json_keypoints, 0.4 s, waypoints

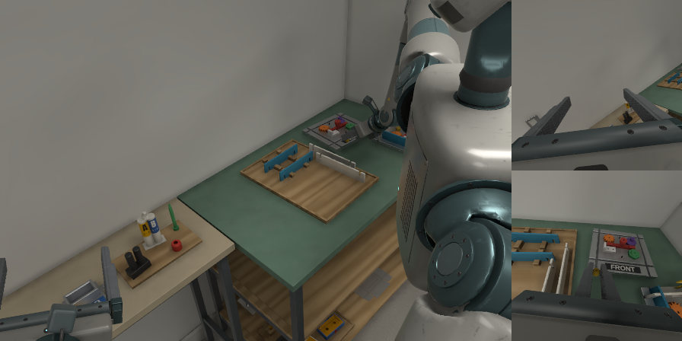R 220 -786 86, 54 -54 -65, -70 -71 0, 17. L 651 224 469, 57 -82 -7, -79 -53 -30, 128. Base. Camera 238 546 901, 21 -78 -59, -98 -20 -9
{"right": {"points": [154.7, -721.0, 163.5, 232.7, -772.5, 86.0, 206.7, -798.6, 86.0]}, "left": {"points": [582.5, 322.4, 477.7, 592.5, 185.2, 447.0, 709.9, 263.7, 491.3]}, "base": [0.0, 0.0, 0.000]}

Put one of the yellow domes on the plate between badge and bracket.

{"right": {"points": [166.7, -824.7, 156.4, 234.5, -888.2, 78.9, 209.8, -907.0, 78.9]}, "left": {"points": [582.4, 322.4, 477.7, 592.5, 185.2, 446.9, 709.9, 263.6, 491.3]}, "base": [0.0, -0.1, 0.000]}
